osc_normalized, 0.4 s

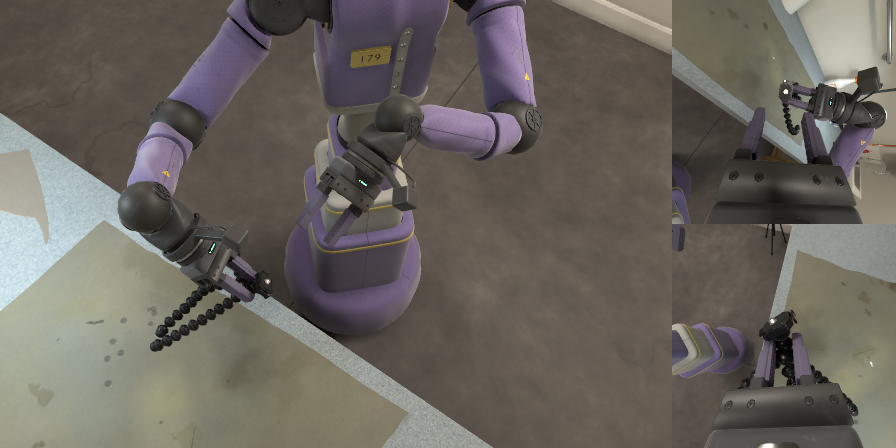R 432 -269 1075, 41 59 -70, 88 -45 14, 19. L 392 -162 1136, 57 -70 -43, -27 -66 71, 42. Camera 752 -214 1838, -46 9 -88, 18 98 1

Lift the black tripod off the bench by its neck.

[0.031, 0.136, 0.081, 0.056, -0.044, 0.213, 1.00, 0.119, -0.159, -0.088, 0.005, 0.030, 0.026, -0.24]
